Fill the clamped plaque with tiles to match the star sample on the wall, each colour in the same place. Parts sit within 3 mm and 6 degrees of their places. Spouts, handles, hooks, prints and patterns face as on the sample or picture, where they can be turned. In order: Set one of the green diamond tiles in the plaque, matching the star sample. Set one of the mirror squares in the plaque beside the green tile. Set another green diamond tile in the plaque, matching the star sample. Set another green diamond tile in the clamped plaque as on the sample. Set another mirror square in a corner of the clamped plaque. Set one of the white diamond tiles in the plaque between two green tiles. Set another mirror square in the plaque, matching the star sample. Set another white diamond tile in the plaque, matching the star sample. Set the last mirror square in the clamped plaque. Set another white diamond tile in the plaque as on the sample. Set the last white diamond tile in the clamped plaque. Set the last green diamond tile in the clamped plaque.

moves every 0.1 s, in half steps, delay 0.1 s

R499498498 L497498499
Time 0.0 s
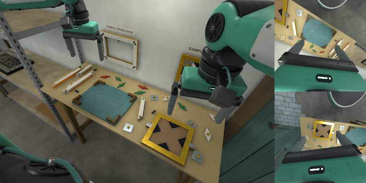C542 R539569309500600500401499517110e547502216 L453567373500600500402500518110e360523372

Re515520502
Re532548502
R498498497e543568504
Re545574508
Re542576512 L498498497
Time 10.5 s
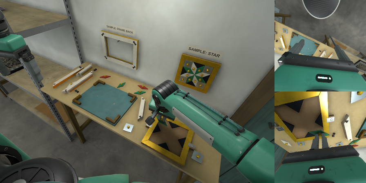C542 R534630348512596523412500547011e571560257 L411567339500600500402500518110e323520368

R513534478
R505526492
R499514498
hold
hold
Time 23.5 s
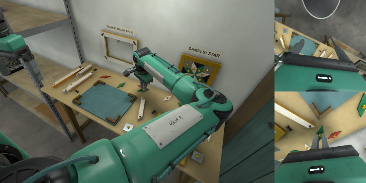C542 R513630399510599508438500578011e551569314 L411567339500600500402500518110e323520368

R558492406500482500500
R558498406497482499500
R556500407497482499500
R556498407500482500500
R555498406500482500500
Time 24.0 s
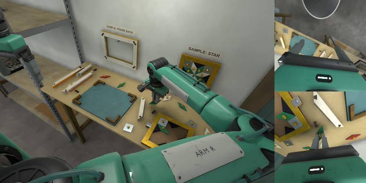C542 R528629375508599509426500567011e565566289 L411567339500600500402500518110e323520368

R555498406500482500500
R556498407500482500500
R555502410500484500500
R549510416497484499500
R539522434497486499500
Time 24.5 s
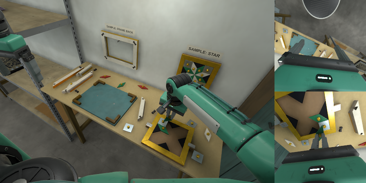C542 R544629351507599511416500554011e571561260 L411567339500600500402500518110e323520368

R527532453500488500500
R513534476
R504528491
R499514498
hold
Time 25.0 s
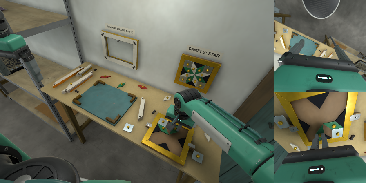C542 R549637342506599511412500548011e571559249 L411567339500600500402500518110e323520368

hold
R500498500500498500500
R500502500
R498506501500498500500
R497506499
R497506499
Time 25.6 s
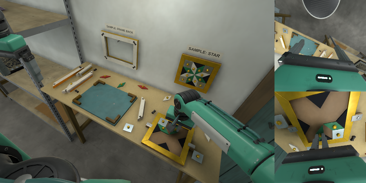C542 R549639343506599511412500547011e571559250 L411567339500600500402500518110e323520368

R498506501
hold
hold
R497498499500500500511
hold
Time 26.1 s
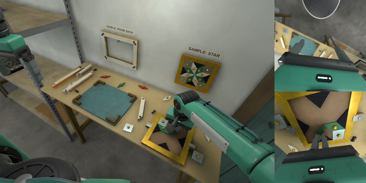C542 R549640343506599511412500547012e571559250 L411567339500600500402500518110e323520368

hold
R499498498
R499496498
R499484498
R498468501
R507458519502502499500
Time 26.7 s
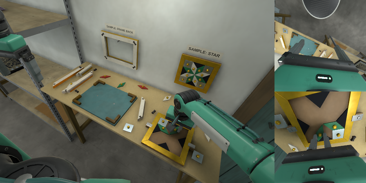C542 R549638343505599511412500547022e571559250 L411567339500600500402500518110e323520368

R518456541503506498500
R529468567503510498500e501506556
R538480585503510498500
R542490596503510498500
R544496595505512497500
